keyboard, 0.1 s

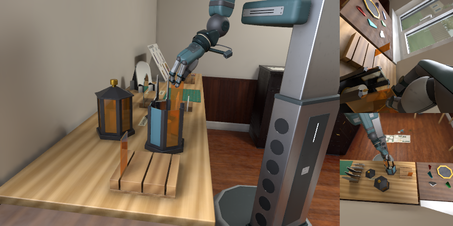R 32 159 765, -35 93 12, -59 -12 -80, 0, tips 16 40 123, 22 50 126, 5 52 125. Base. Camera 1123, 2 33 94, 100 -5 0

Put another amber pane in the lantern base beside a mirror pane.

> f17
